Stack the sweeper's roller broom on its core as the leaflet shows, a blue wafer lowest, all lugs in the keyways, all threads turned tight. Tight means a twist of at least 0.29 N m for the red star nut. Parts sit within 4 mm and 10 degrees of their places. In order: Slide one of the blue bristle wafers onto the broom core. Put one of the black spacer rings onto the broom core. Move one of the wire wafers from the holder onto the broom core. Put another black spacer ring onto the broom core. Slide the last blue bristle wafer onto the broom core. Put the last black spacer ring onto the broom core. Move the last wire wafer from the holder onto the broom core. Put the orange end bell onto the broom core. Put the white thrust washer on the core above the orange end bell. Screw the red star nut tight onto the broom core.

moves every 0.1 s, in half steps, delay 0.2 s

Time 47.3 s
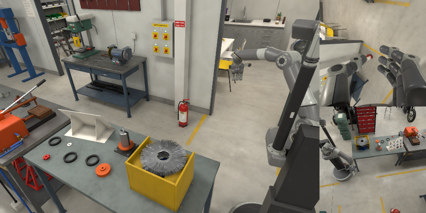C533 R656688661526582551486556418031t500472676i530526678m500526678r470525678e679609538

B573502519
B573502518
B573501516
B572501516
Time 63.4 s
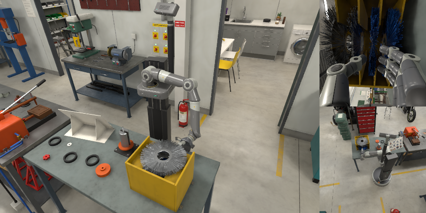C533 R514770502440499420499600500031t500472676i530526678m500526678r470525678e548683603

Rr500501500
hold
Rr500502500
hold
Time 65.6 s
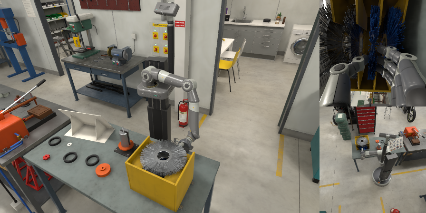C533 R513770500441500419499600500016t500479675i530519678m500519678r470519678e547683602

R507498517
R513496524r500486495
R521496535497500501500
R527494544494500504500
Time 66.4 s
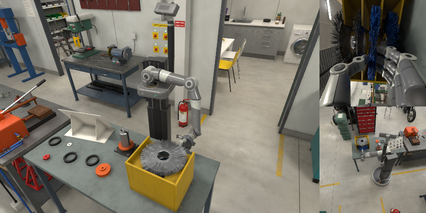C533 R520769513441494419496600495016t500478675i530518677m500518677r470518678e553685613

R559492571487514509500t500525488i500489497m500489497r500488496
R566494574492518507500
R567496577496522505500
R564496583496526503500
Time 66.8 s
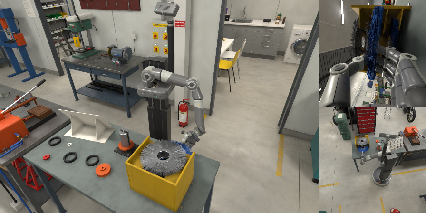C533 R532767529436483425489599487017t500477676i530518677m500517677r470517677e558692624

R551496587496528503500
R532496589496530503500
R509492587496530503500
R484482583496530503500
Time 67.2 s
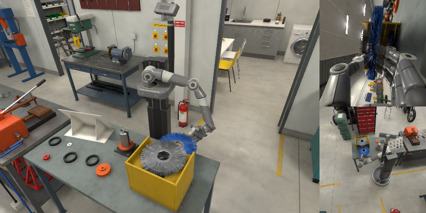C533 R544766548423482439486598489017t500477676i530518677m500517677r470517677e560698634

R460470572496528503500e508472511
R443456557498524504500e510448498
R430442539498520504500
R422432524496516503500
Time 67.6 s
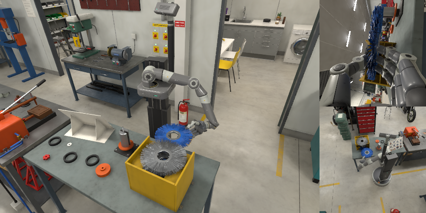C533 R538760568411482458484598493017t500477676i530518677m500517677r470517677e561690636

R419430512498510504500t500526487r500489497
R414430503498506504500
R410434498498506504500
R407438495
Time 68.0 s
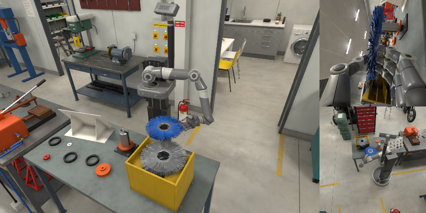C533 R522748571408482465483598494016t500477676i530518677m500517677r470517677e561670633

R403444493498504504500
R402452492
R399460488
R394470484
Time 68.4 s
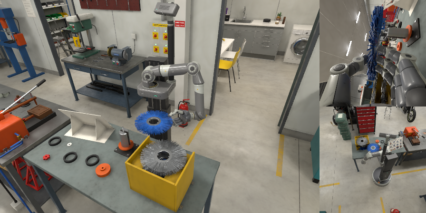C533 R502735570407482467483598494017t500477676i530518677m500518677r470517677e556654628

R393478483
R392486480e474490449
R392494480
R391502482
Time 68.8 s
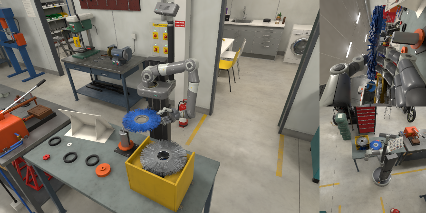C533 R476729566407481467482598494017t500477676i530518677m500518677r470517677e550648618

R397506483
R410508485
R428506487
R453504492
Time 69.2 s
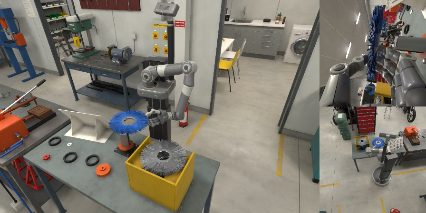C533 R454730562407481468482598494017t500477676i530518677m500518677r470517677e545651607

R474502498
R488500501
Rt500527486m500490497r500489497
hold
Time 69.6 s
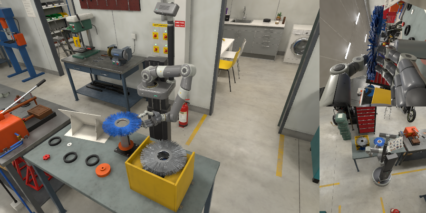C533 R448731561407481467482598494017t500477676i530518677m500518677r470517677e543653603

R500498500498502504500
hold
R500498500498500504500
R499502502
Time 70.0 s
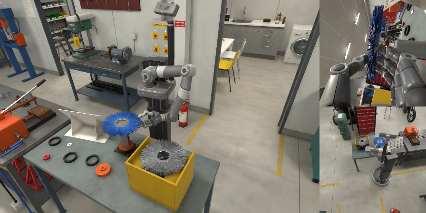C533 R448731561407481468482598494016t500478676i530518677m500518677r470518677e543653603

R500510500
R501522498499502502500
R499536497500502500500
R499546497502502496500
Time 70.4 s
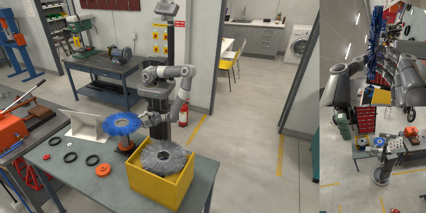C533 R448733561407481468482598494016t500478676i530518677m500518677r470518677e544656602

R498548499503502495500
R496542498500500496500
R498532499499500497500
R499524502500500500500
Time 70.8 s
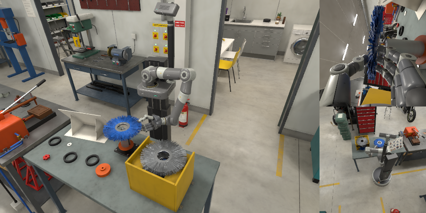C533 R447743560406486469486599496016t500478676i530518677m500518677r470518677e543662599

R501518503
R504518502
R504520502
R502522501
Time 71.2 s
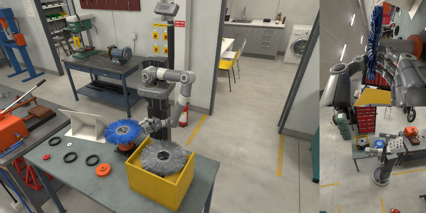C533 R448749560406487469488599496016t500478676i530518677m500518677r470518677e543666598

R500522500
R500516500
R499510502
R500504500
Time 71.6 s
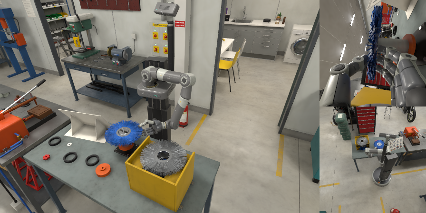C533 R448754560406487469488599496016t500478676i530518677m500518677r470518678e543670597

R500500500
hold
hold
hold
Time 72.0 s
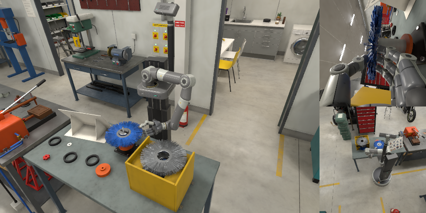C533 R448755560406487469488599496016t500478676i530518677m500518677r470518678e543671597

hold
hold
R502498501
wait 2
R499504502
R499512502499500506500
R500526500t500528486i500490497m500490498r500489497
R500536500498500504500
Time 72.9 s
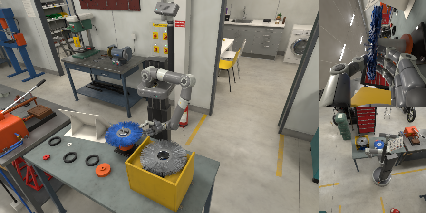C533 R448756560406487469488599496016t500478676i530518677m500518677r470518678e543673597

R500542500500500500500
R499544502503500495500
R499542502504500487500
R500536500505500480500e476472473
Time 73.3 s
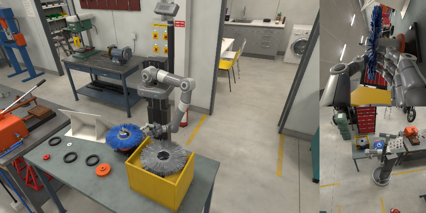C533 R449765560406487470488599496016t500478676i530518677m500518678r470518678e542680595

R498530499508500475500e472456471
R498530499509500473500e476450477
R501526503508500475500e479458483
R501522503506500478500
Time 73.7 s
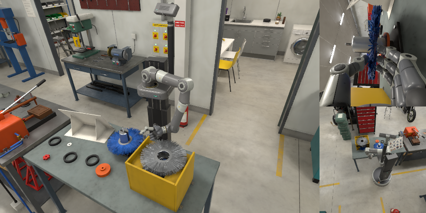C533 R448773560405506469506600502016t500479675i530519677m500519678r470519678e536672589

R502514501504500487500t500525487i500487496m500487495r500487496
R502510501502500492500i500486495r500485495
R502504501500500496500
hold
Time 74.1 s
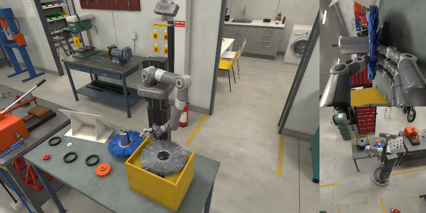C533 R448778560407521470520598506015t500482674i530521679m500521679r470520679e533668587

Rt500522489i500484494m500484494r500484494
hold
R502500501502500496500t500517493i500488496m500488496r500488496
R500502500t500506498i500496499m500496499r500496499
R500502500t500499500i500501500m500501500r500501500
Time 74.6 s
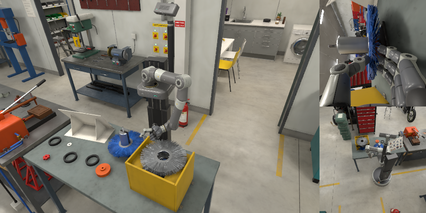C533 R448779560407522470521598506015t500482673i530521679m500521679r470520679e533667587

R500502500t500498500i500502500m500502500r500502500
R500504500t500497500i500503499m500503499r500503499
Rt500496500i500504499m500503499r500503499
R502502501t500485501i500512499m500513498r500513498
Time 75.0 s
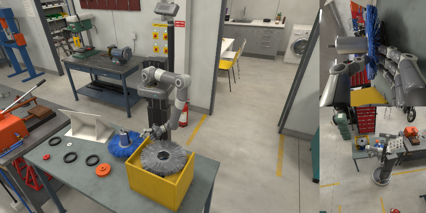C533 R448779560407523470522597507020t500480674i530523679m500523680r470523680e533667587

R507500504t500477502i500519499m500516499r500521498
R517498506t500471502i500523500m500528498r500522499
R531494509t500469501i500525500m500531498r500530498
R540488509499502497500t500470500i500526499m500528499r500527499
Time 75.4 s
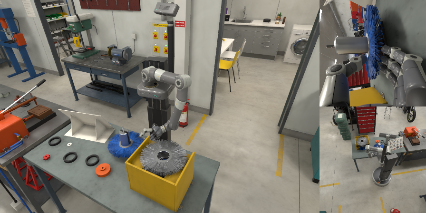C533 R449780561407523470522597507049t500464675i530538678m500537678r470539678e533667587

R542472500500504491500t500474500i500523499m500521500r500523500
R537456489501508485500m500517500
R518438473498512477500i500507500m500507500
R500426458497516470500m500501500r500501500
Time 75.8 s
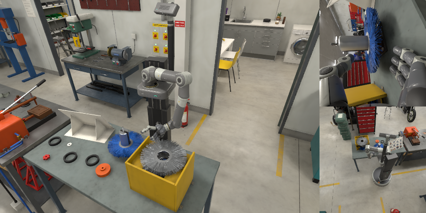C533 R459774561408529473529596506118t500429676i530569678m500571678r470571678e533656590

R483424449497518470500t500499499
R469428445495518469500
R456436440493518468500
R443444439493518470500
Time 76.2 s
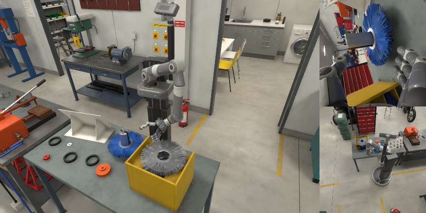C533 R458760552414547482548588500122t500427676i530572678m500572678r470572678e513628589

R428454438491520473500
R418466440490518475500
R412476444492516476500
R407484448491516478500
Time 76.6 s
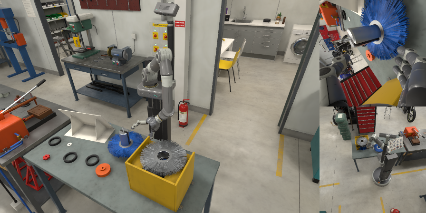C533 R444749539425565490566574487122t500426675i530572678m500572678r470572678e492615590

R403492453487516480500
R403498457488516483500
R401502461487514485500
R399508466487514485500
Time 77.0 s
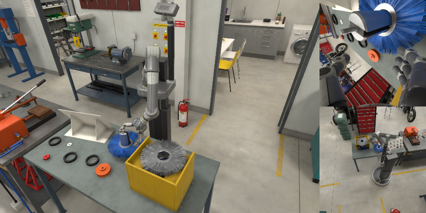C533 R423746527435576494574561473122t500426675i530572678m500572678r470572678e474613587

R396512471486514487500
R397514474487512489500
R397516479487512489500
R398518481486512489500
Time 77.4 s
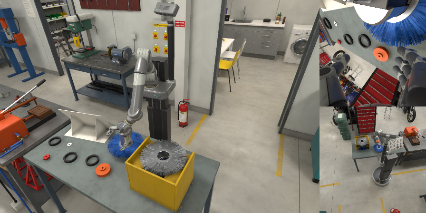C533 R401748519443582494576550459122t500426675i530572678m500572678r470572678e458617584

R397520488486512489500
R395522491486512491500
R396524494486512491500
R396524498486512491500
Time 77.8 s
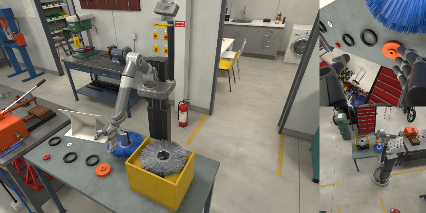C533 R378752515449585492575540447122t500426675i530572678m500572678r470572678e441623583

R396524503484512492500
R398526508484510492500
R400526513484510492500
R398526517483512494500
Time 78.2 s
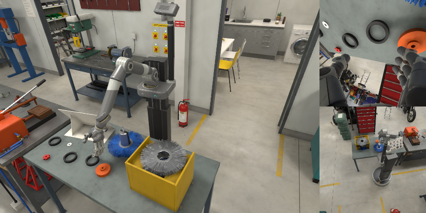C533 R354758515453588488571529436122t500426675i530571678m500572678r470572678e423631585

R400526522483512494500
R404526529484512492500
R404526533482512491500
R406528537481512493500
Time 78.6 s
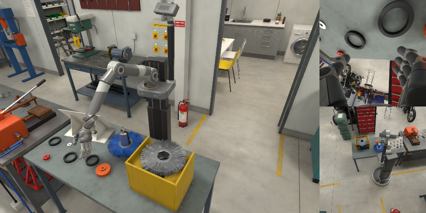C533 R331764519457588482566517427122t500426675i530571678m500572678r470572678e406641593

R420534537485510495500
R439540530487508496500
R462546519490504497500
R481548511494502499500
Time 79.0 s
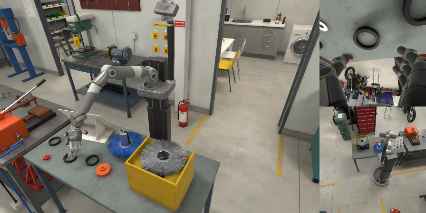C533 R311770527460588475559504420122t500426675i530571678m500572678r470572678e392651603

R496538505
R502526501500500500500
R501512498
hold
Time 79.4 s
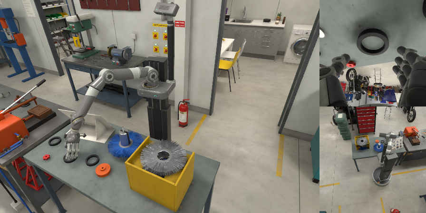C533 R307779529460587473558501418122t500426675i530571678m500572678r470572678e389658604

hold
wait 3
Rt500497501i500509499m500502501r500509499
Rt500492502i500526495m500508501r500526495
Rt500488502i500541487m500514501r500541487
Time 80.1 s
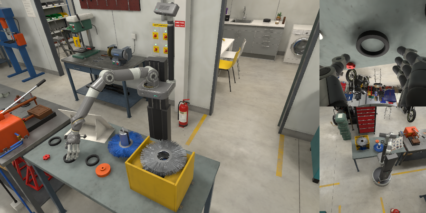C533 R307780529460588473558501418123t500426676i530573678m500573678r470573678e389659603

Rt500484500i500539483m500515500r500539483
Rt500489499i500525486r500525486
Rt500493499
Ri500507495r500507494
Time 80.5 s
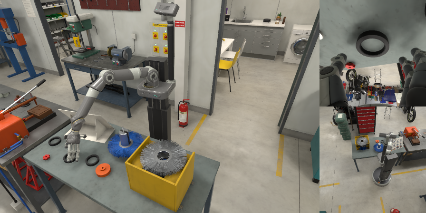C533 R307780529460588473558501418152t500411677i530614665m500588678r470614665e389659603

Ri500505496r500505496
Rt500504500m500496500
R500506500t500512500m500488500
R500514500
